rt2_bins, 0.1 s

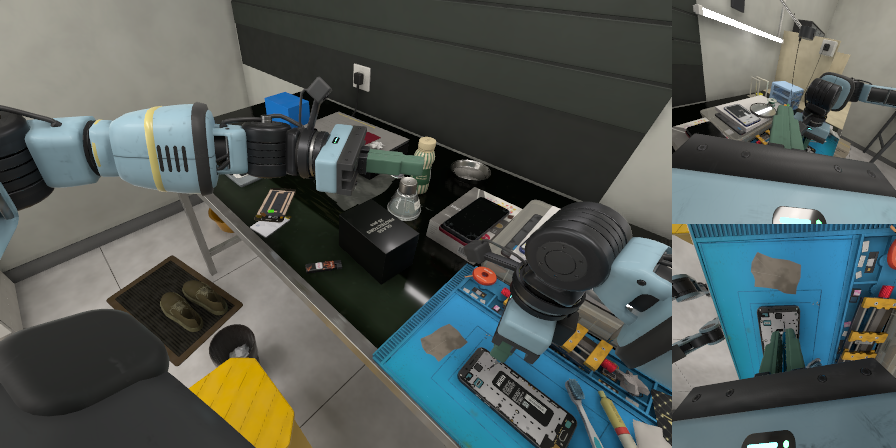R 518 -29 76, 0 1 -100, 100 -6 0, 7. L 564 161 288, 34 -94 0, -94 -34 0, 0. Base. Camera 201 46 507, 63 41 -66, 55 -84 0

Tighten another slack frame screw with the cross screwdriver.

0 127 128 128 128 128 171 244 128 128 128 128 128 128 254 128 128 128
